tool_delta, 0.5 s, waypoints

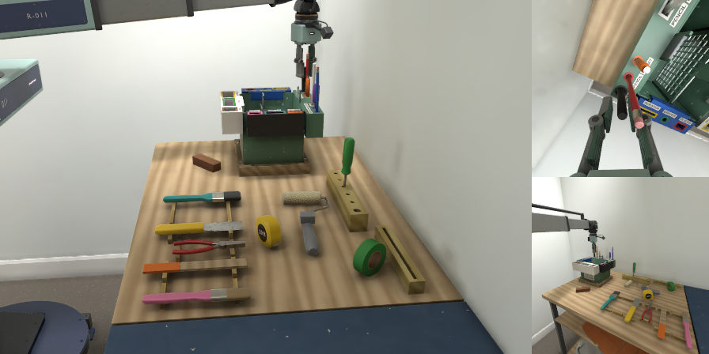R 112 331 1489, 0 100 -1, -82 0 -57, 23. Base. Camera 560, 0 41 91, 100 0 0

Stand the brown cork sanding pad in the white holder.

R488546463499507500500
